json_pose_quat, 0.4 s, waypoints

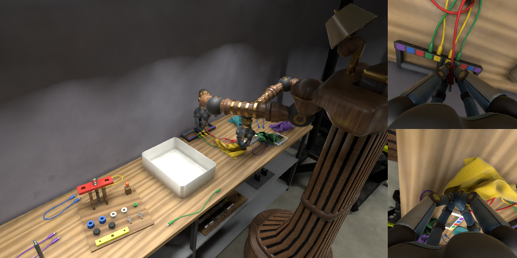R 496 108 69, 2 -12 -99, 98 -20 4, 0, tips 0 -4 177, 9 5 178, 6 15 169, -9 12 178. L 830 239 89, 0 0 -100, -95 31 0, 0, tips 0 6 182, 10 -2 184, -1 -9 182, -11 0 182. Base. Camera -479 1331 1170, 66 -52 -54, -59 -81 5
{"right": {"position": [0.496, 0.108, 0.069], "rotation": [0.052, 0.774, 0.630, -0.029], "gripper": 0.000, "thumb": [0.000, -0.004, 0.177], "index": [0.009, 0.005, 0.178], "middle": [0.006, 0.015, 0.169], "ring": [-0.009, 0.012, 0.178]}, "left": {"position": [0.830, 0.239, 0.089], "rotation": [0.001, 0.589, -0.808, -0.001], "gripper": 0.000, "thumb": [0.000, 0.006, 0.182], "index": [0.010, -0.002, 0.184], "middle": [-0.001, -0.009, 0.182], "ring": [-0.011, 0.000, 0.182]}, "base": [0.000, 0.000, 0.000]}

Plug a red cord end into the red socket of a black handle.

{"right": {"position": [0.496, 0.100, 0.058], "rotation": [0.053, 0.774, 0.630, -0.028], "gripper": 0.001, "thumb": [0.000, 0.024, 0.156], "index": [-0.033, 0.000, 0.142], "middle": [0.000, -0.003, 0.156], "ring": [0.033, 0.000, 0.142]}, "left": {"position": [0.830, 0.243, 0.083], "rotation": [0.001, 0.593, -0.805, -0.001], "thumb": [0.000, -0.034, 0.154], "index": [-0.046, 0.000, 0.138], "middle": [0.000, 0.042, 0.139], "ring": [0.039, 0.000, 0.138]}}
